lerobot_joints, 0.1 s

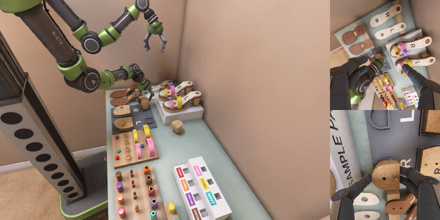R joints -36 12 66 -35 -55 -119, 503 27 887, -1 -1 -100, -98 18 1, 50, tips 0 -33 145, 12 35 147, -12 34 146. L joints -11 24 105 19 -92 157, 604 81 1211, 0 0 -100, 75 -66 0, 74, tips 0 46 145, 12 -45 147, -12 -45 147. Torso joints 835. Base. Camera 188 -795 1539, 39 66 -64, 88 -47 5
{"right_j1.pos": -36.5, "right_j2.pos": 11.8, "right_j3.pos": 66.5, "right_j4.pos": -35.1, "right_j5.pos": -54.6, "right_j6.pos": -118.6, "right_grip.pos": 40, "right_thumb_x.pos": 0.0, "right_thumb_y.pos": -32.7, "right_thumb_z.pos": 144.7, "right_index_x.pos": 11.5, "right_index_y.pos": 34.5, "right_index_z.pos": 146.7, "right_middle_x.pos": -11.5, "right_middle_y.pos": 34.3, "right_middle_z.pos": 146.3, "left_j1.pos": -11.3, "left_j2.pos": 23.9, "left_j3.pos": 104.8, "left_j4.pos": 18.7, "left_j5.pos": -92.3, "left_j6.pos": 156.9, "left_grip.pos": 59, "left_thumb_x.pos": 0.0, "left_thumb_y.pos": 46.2, "left_thumb_z.pos": 145.4, "left_index_x.pos": 11.5, "left_index_y.pos": -45.0, "left_index_z.pos": 146.7, "left_middle_x.pos": -11.5, "left_middle_y.pos": -45.0, "left_middle_z.pos": 146.7, "t1.pos": 834.5, "forward.pos": 0.0, "left.pos": 0.0, "turn_left.pos": 0.0}

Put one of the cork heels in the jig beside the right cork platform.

{"right_j1.pos": -36.5, "right_j2.pos": 12.2, "right_j3.pos": 64.6, "right_j4.pos": -35.7, "right_j5.pos": -53.4, "right_j6.pos": -117.6, "right_grip.pos": 28, "right_thumb_x.pos": 0.0, "right_thumb_y.pos": -11.2, "right_thumb_z.pos": 138.8, "right_index_x.pos": 11.5, "right_index_y.pos": 15.6, "right_index_z.pos": 142.6, "right_middle_x.pos": -11.5, "right_middle_y.pos": 16.5, "right_middle_z.pos": 142.4, "left_j1.pos": -11.3, "left_j2.pos": 23.9, "left_j3.pos": 104.8, "left_j4.pos": 18.7, "left_j5.pos": -92.3, "left_j6.pos": 156.9, "left_grip.pos": 59, "left_thumb_x.pos": 0.0, "left_thumb_y.pos": 46.1, "left_thumb_z.pos": 145.4, "left_index_x.pos": 11.5, "left_index_y.pos": -45.3, "left_index_z.pos": 146.7, "left_middle_x.pos": -11.5, "left_middle_y.pos": -45.3, "left_middle_z.pos": 146.7, "t1.pos": 834.6, "forward.pos": 0.0, "left.pos": 0.0, "turn_left.pos": 0.0}
